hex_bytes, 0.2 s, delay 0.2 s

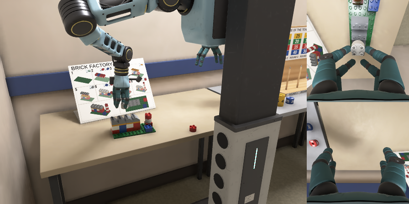R 293 253 1276, 0 100 0, -91 0 -42, 112, tips 19 -66 131, 19 66 131, -19 66 131, -19 -66 131. L -152 374 987, -10 100 -2, 34 2 -94, 28, tips 18 22 131, 19 -22 131, -19 -13 129, -19 14 129. Base. Camera 510, -1 35 94, 100 2 0

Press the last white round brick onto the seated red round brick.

7FF7FC8018008008000008008008008008008008008008008008008009937DD8477FE7F880FE30800800800800800800800800800800800800800800800
